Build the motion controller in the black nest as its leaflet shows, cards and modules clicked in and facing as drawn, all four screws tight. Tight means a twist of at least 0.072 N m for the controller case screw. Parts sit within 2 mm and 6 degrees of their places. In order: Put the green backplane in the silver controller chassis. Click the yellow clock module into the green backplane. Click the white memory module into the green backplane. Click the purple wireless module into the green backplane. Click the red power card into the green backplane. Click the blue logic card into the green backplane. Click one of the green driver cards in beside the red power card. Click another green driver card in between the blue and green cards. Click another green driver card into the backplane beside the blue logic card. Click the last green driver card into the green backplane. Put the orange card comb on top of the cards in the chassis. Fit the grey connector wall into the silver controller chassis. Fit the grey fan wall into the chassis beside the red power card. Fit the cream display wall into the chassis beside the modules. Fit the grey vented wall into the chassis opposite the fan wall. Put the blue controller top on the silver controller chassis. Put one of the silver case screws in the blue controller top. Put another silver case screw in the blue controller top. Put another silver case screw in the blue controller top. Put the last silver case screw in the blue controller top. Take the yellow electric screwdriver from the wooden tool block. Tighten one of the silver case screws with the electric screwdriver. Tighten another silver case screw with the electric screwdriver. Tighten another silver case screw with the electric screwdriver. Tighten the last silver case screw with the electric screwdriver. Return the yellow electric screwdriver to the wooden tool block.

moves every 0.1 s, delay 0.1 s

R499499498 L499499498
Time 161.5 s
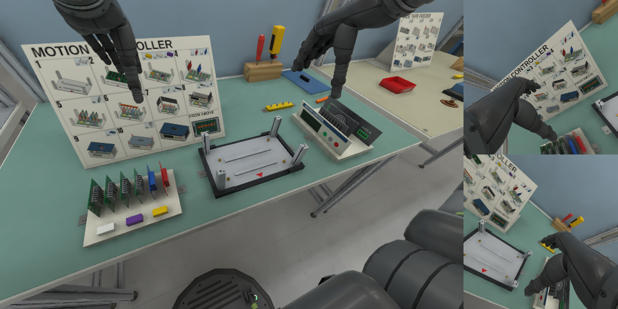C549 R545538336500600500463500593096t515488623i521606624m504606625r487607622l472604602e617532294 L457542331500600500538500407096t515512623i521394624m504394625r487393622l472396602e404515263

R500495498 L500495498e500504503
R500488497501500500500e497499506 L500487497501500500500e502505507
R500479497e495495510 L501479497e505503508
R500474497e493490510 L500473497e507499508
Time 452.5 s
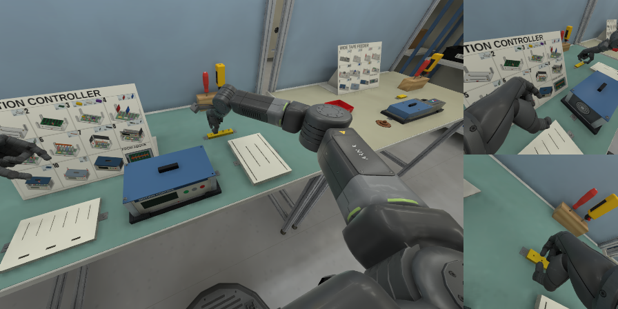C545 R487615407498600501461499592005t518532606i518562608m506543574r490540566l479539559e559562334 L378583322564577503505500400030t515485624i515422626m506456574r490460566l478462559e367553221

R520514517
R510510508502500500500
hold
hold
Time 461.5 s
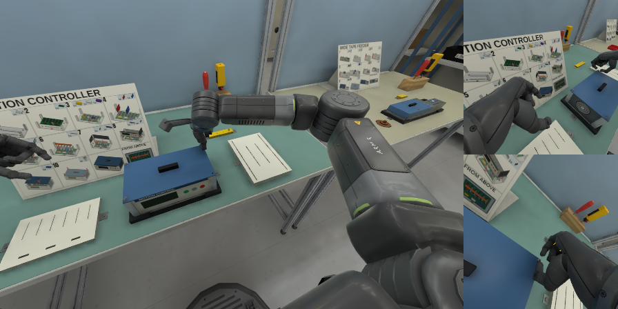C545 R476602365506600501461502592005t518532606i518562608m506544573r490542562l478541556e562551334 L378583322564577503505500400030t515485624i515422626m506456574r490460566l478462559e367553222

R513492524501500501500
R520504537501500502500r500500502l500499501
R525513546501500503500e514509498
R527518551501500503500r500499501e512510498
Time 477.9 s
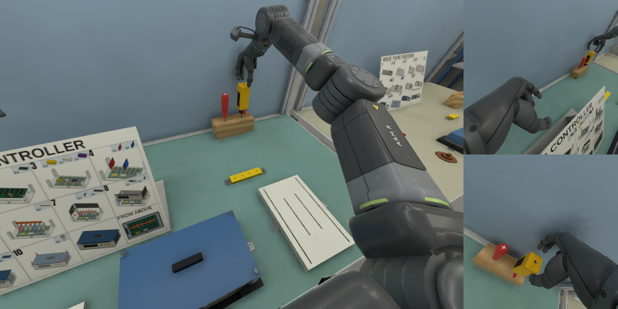C545 R515566422500600501461499592058t515510624i524583625m506583625r490540566l479539559e560539333 L378550322564577503505500400030t515485624i515422626m506456574r490460566l478462559e369541226

hold
hold
hold
R500507498
R500514498499500500500
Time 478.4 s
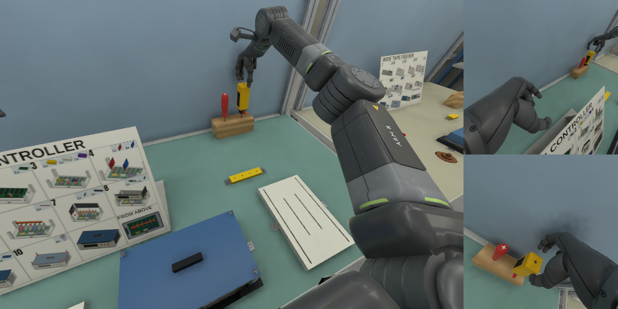C545 R515567422500600502461499592058t515510624i524583625m506583625r490540566l479539559e561540333 L378550322564577503505500400030t515485624i515422626m506456574r490460566l478462559e369541227

R501517498
R501515498
R501515498
R501514499
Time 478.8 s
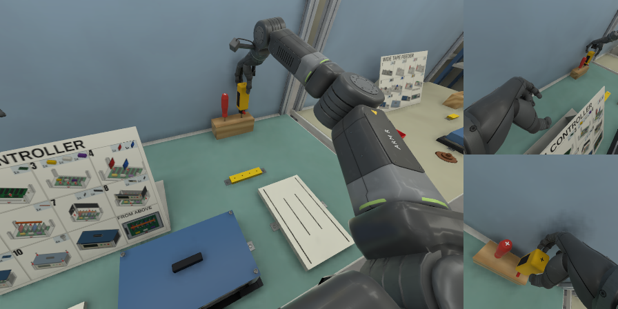C545 R515574421500600500461500592058t515510624i524583625m506583625r490540566l479539559e563544333 L378550322564577503505500400030t515485624i515422626m506456574r490460566l478462559e369541227

R501512499
R501511499
R501507499
hold
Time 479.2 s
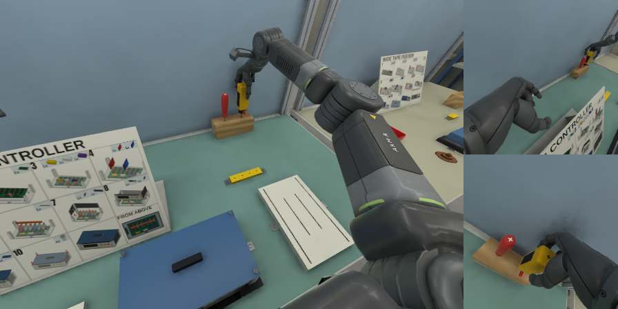C545 R515579421500600501461500592058t515510624i524583625m506583625r490540566l479539559e564546333 L378550322564577503505500400030t515485624i515422626m506456574r490460566l478462559e369541227

hold
Rt500503500i500497500m500497500
Rt500509500i500492500m500492500
Rt500512500i500488500m500488500
Rt500507500i500493500m500492500
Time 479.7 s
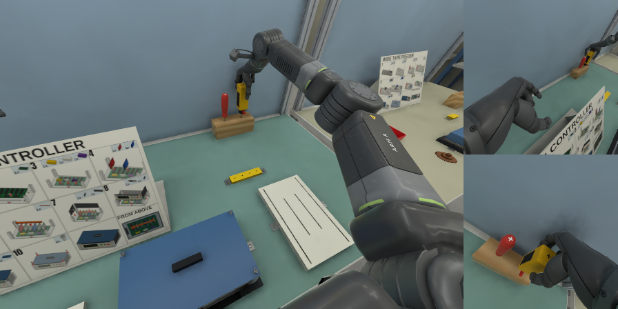C545 R515579421500600500461500592043t515518625i524576625m506576625r490540566l479539559e564546333 L378550322564577503505500400030t515485624i515422626m506456574r490460566l478462559e369541227

Rt501509498i499495499m500496498r500500499
Rt502522494i499490497m500491496r500500497l500500498
Rt503534489i498484496m500485495
Rt503535488i498482496m500484495r500500497l500500497
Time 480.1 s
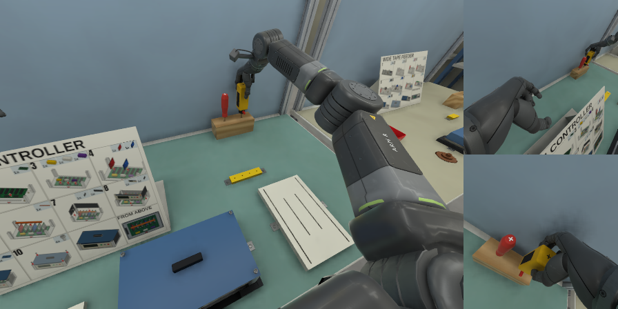C545 R515579421500600500461500592036t515522624i524573625m506573624r490540564l479539558e564546333 L378550322564577503505500400030t515485624i515422626m506456574r490460566l478462559e369541227

R501497499t503536487i498481495m499483494r500500497
R501491499t504538485i498478494m499480493r500500497l501501498
R500485499t503537486r500500497l501501498
R500479498t503535487i498480495m500482494r500500497l500501498e494488499
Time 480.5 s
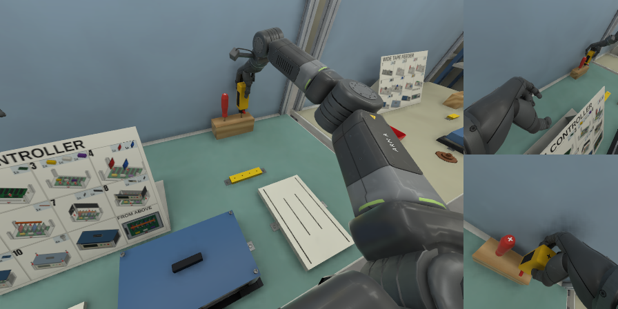C545 R515576421500600500461500592036t515522624i524573625m506573625r490540560l479540555e564545333 L378550322564577503505500400030t515485624i515422626m506456574r490460566l478462559e369541226

R501477498t503533489i498482496m500483495l500500498e493486499
R501475498t503530490i499484496m500485495r500501497l500500498
R501477499t502527492i499486497m499487496l500501498
R500474499t502524493i499487497m499488496
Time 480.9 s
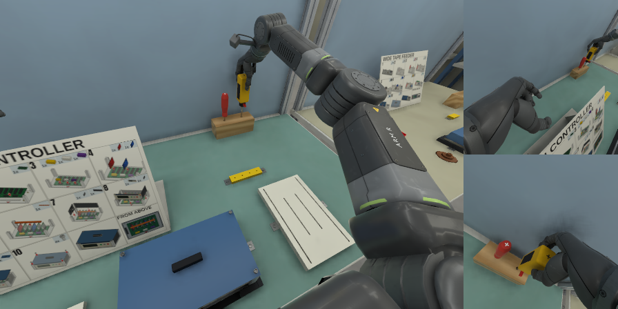C545 R515567421500600501461499592036t515522624i524573625m506573625r491541557l479541552e561540333 L378550322564577503505500400030t515485624i515422626m506456574r490460566l478462559e369541226

R501475498t502522495i498488498m499489497r499501499l500501499
R501472495t501520495i499489498m500490497
R500473490r499502499
R499474480m500491497
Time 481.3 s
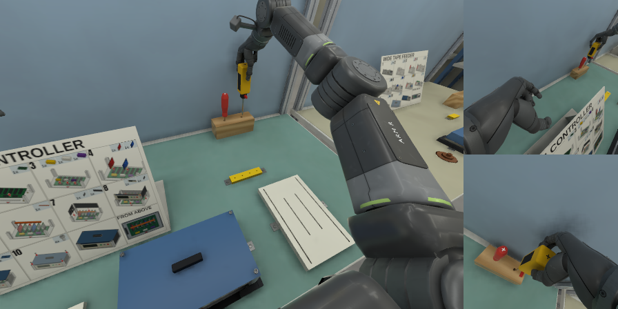C545 R515557420500600501461500592037t515521624i524573626m506573625r490542556l478542551e559535332 L378550322564577503505500400030t515485624i515422626m506456574r490460566l478462559e369541226

R500476471t502522494m500490497
R501481471t502524493i498488497m500489496
R501486478t502525493i498487497m499488496
R500493489t502527492m499487496
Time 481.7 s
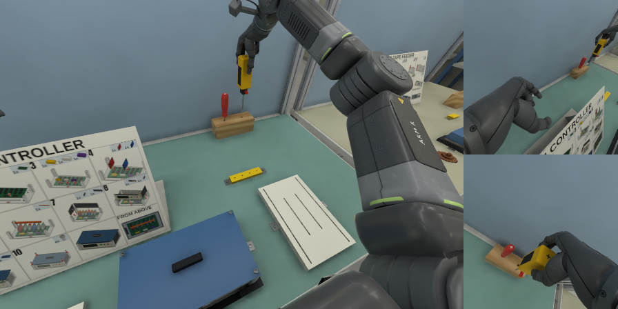C545 R514550410500600501461499592036t515521624i524572626m506573625r490543556l478542551e568533330 L378549322564577503505500400030t515485624i515422626m506456574r490460566l478462559e369541227

Ri499486497
R500499499
Rt503527492
hold
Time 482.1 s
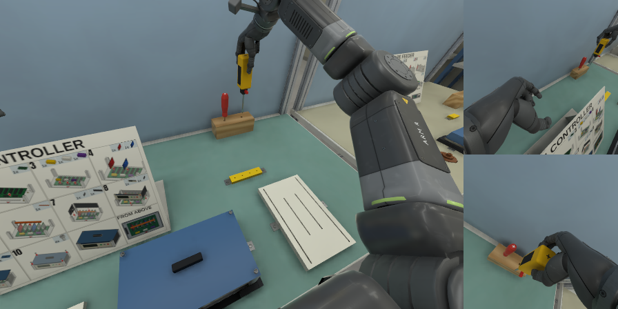C545 R514550409500600500461500592036t515521624i524572626m506573625r490543556l478542551e568533330 L378550322564577503505500400030t515485624i515422626m506456574r490460566l478462559e369541226

Rt503526493i498487497m500488496
R501497498
R501497498t502524493e501497498
hold
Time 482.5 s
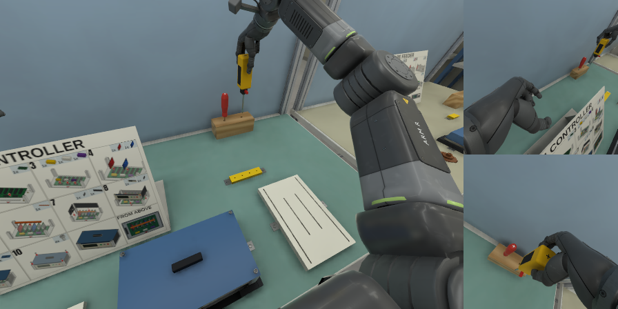C545 R514550409500600500461500592036t515521624i524573626m506573625r490543556l478542551e568533330 L378550322564577503505500400030t515485624i515422626m506456574r490460566l478462559e369541226

R501497499500501501500t502524494i499488497m499489497
hold
R501498499500500500500
hold
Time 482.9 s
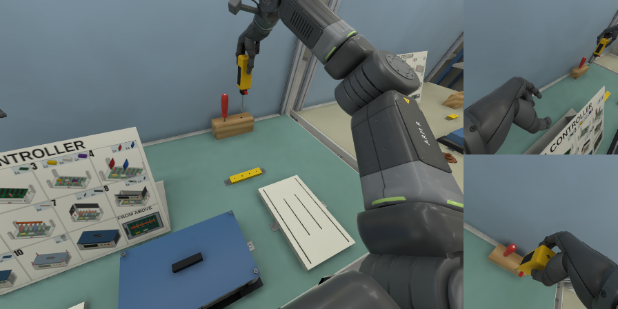C545 R514550409500600500461499592036t515521624i524573625m506573625r490543556l478542551e568533330 L378550322564577503505500400030t515485624i515422626m506456574r490460566l478462559e369541227

B497501500
B489504500
B476508500
B464511499
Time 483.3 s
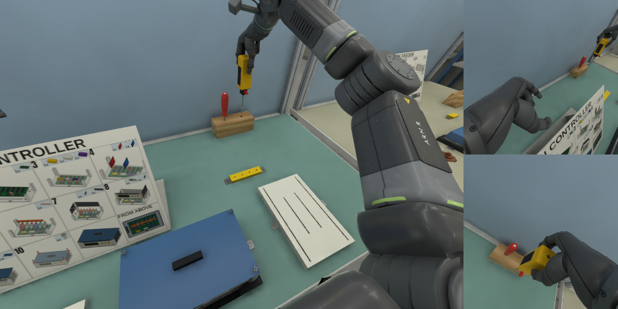C545 R514551408500600500461500592036t515521624i524573625m506573625r490543556l478542551e569532327 L378551321564577502505499400030t515485624i515422626m506456574r490460566l478462559e369541224

B453514499
B446517499
B442519500
B441519500
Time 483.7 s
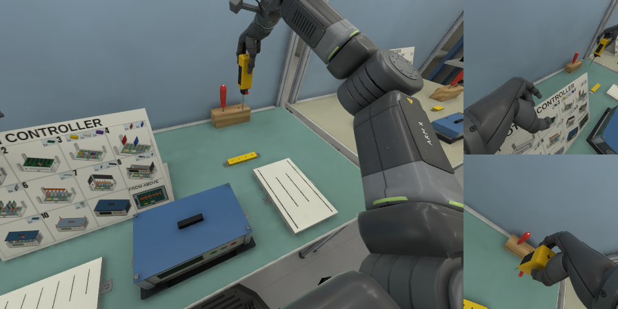C545 R514549408500600501461499592036t515521624i524573625m506573625r490543556l478542551e569532330 L378549321564577503505500400030t515485624i515422626m506456574r490460566l478462559e368541226

B441519499
B444518499
B451516499
B460513500
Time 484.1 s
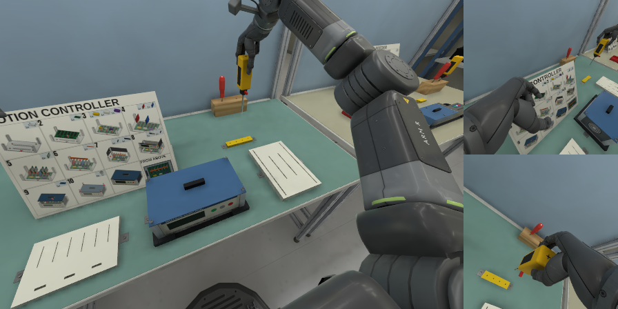C545 R514550409500600501461499592036t515521624i524573625m506573625r490543556l478542551e568533331 L378550322564577503505500400030t515485624i515422626m506456574r490460566l478462559e369541228

B471509500
B483505500
hold
hold
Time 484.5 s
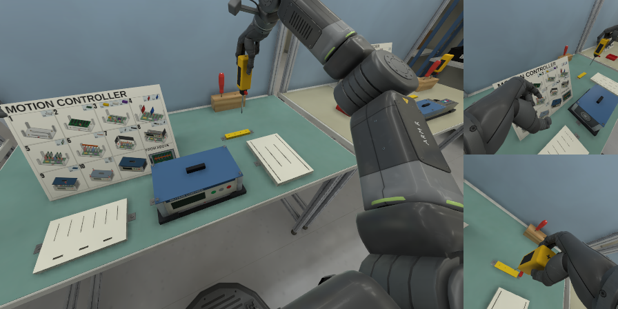C544 R514549410500600501461499592036t515521624i524573625m506573625r490543556l478542551e568533332 L378550323564577503505500400030t515485624i515422626m506456574r490460566l478462559e369541229

hold
hold
hold
hold
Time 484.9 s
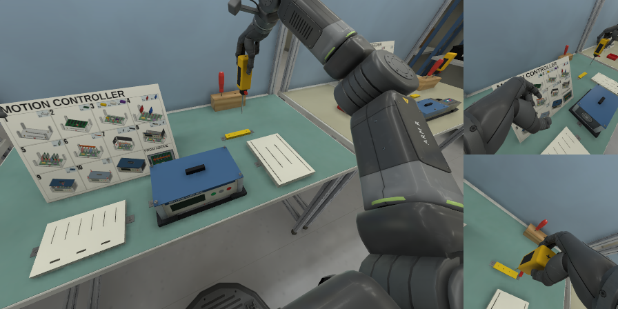C545 R514550409500600500461500592036t515521624i524573625m506573625r490543556l478542551e569532329 L378550322564577503505500400030t515485624i515422626m506456574r490460566l478462559e369541226

hold
hold
hold
hold
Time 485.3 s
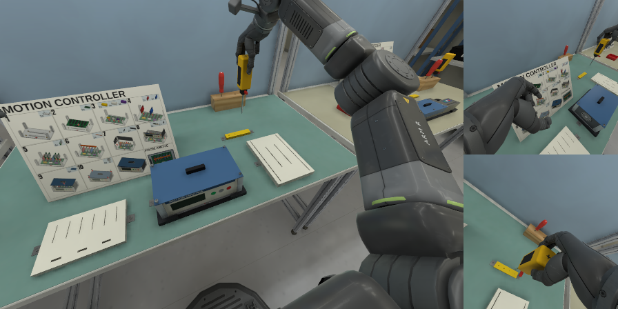C545 R514550409500600500461500592036t515521624i524573625m506573625r490543556l478542551e568533330 L378550322564577503505500400030t515485624i515422626m506456574r490460566l478462559e369541227

R497497491500501500500
R492497482500502500500
R484497470500503500500
R478497461500505500500
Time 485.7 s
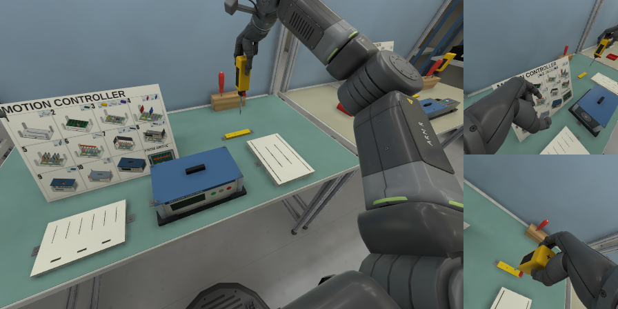C545 R510550402500600500464500593036t515521624i524573625m506573625r490543556l478542551e571533329 L378550322564577503505500400030t515485624i515422626m506456574r490460566l478462559e369541226

R473497453500506500500
R471497448500506501500e502494498
R469497445499506501500e497491498
R469497446499507500500e490489499
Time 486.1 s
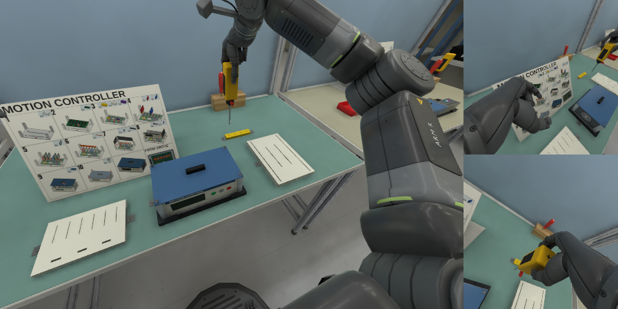C545 R498550382499600501472499596036t515521624i524573625m506573625r490543556l478542551e573531328 L378550322564577503505500400030t515485624i515422626m506456574r490460566l478462559e369541227

R469498446499507500500e484488500
R468497445499506500500e479487500
R468497445499506500500e474486500
R469497445499507500500e470487500
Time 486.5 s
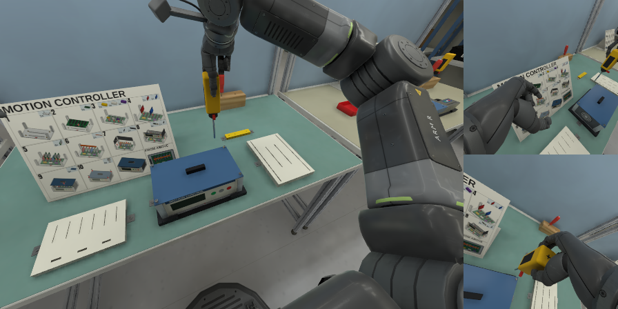C545 R485549360499600500481499598036t515521624i524573625m506573625r490543556l478542551e565526328 L378550322564577503505500400030t515485624i515422626m506456574r490460566l478462559e369541227

R469497445499507501500e468481496
R469498446499506500500e467470489
R469497446499506500500e466462482
R470496445500507500500e464459476
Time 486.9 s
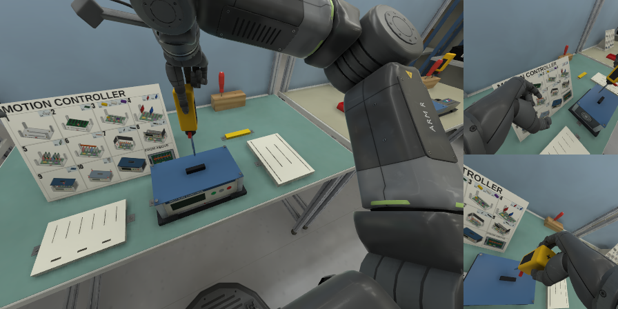C545 R471549338499600500491500600036t515521624i524573625m506573625r490543556l478542551e552514324 L378550322564577503505500400030t515485624i515422626m506456574r490460566l478462559e369541227

R470498446500507501500e461467475
R471498447499506501500e460469471
R474500453499506500500e463477474
R477501459499505500500e464485478
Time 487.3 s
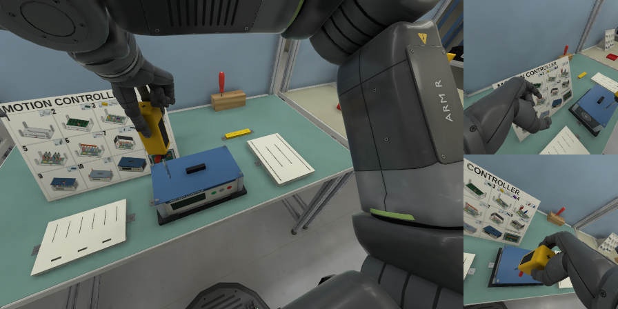C545 R459549317499600500500500600036t515521624i524573625m506573625r490543556l478542551e536501313 L378550322564576503505500400030t515485624i515422626m506456574r490460566l478462559e370541227

R485506471499504500500
R493508484
R499505494
R501501499500500501500
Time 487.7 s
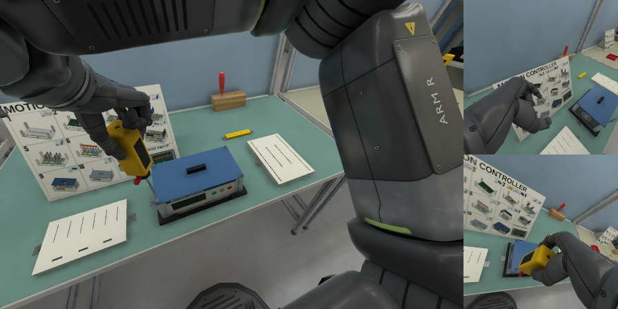C545 R454553309499600499504501600036t515521624i524573625m506573625r490543556l478542551e529501310 L378550323564576503505500400030t515485624i515422626m506456574r490460566l478462559e370541228

hold
hold
hold
R501500499
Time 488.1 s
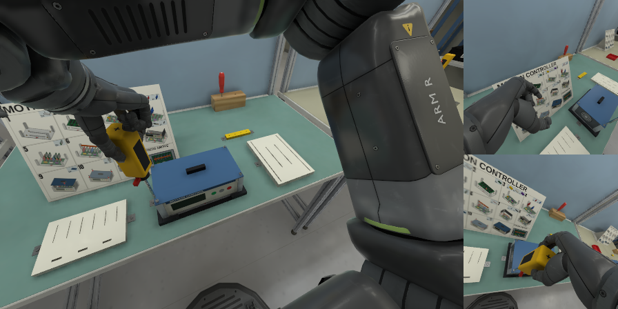C545 R454553309498600499504501600036t515521624i524573625m506573625r490543556l478542551e529501310 L378550322564577503505500400030t515485624i515422626m506456574r490460566l478462559e369541227

R502503499500500499500t501523494
R502504500
R502503500
R501503499
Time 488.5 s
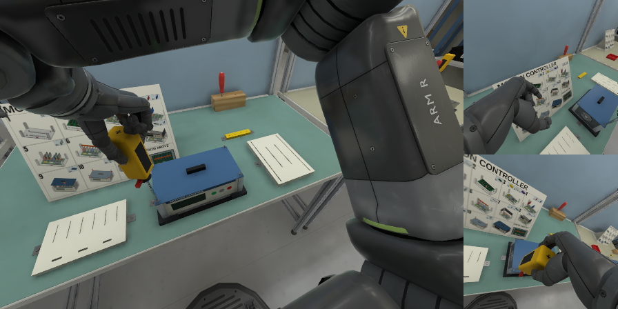C545 R454555309499600499504501600036t515521624i524572625m506573625r490543556l478542551e528501311 L378550322564577503505500400030t515485624i515422626m506456574r490460566l478462559e370541227

R502503499
R502504499
R502505499
R501505499t502524493
